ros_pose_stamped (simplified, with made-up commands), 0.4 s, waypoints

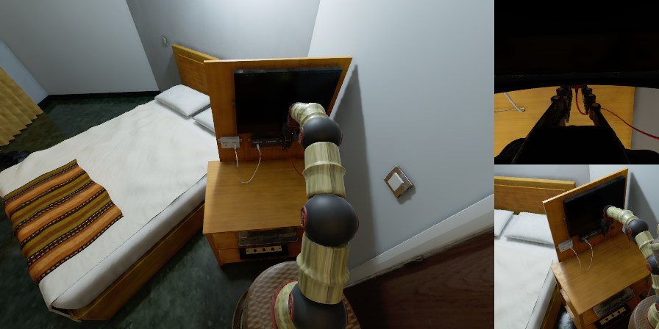R 780 -305 963, 18 -4 -98, -20 -98 0, 20. Base. Camera 56 165 1741, 63 -19 -75, -29 -96 0
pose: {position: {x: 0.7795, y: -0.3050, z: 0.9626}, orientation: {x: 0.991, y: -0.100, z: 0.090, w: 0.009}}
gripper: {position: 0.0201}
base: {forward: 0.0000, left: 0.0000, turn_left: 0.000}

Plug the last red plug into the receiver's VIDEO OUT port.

pose: {position: {x: 0.7859, y: -0.3067, z: 0.9635}, orientation: {x: 0.989, y: -0.100, z: 0.104, w: 0.011}}
gripper: {position: 0.0000}
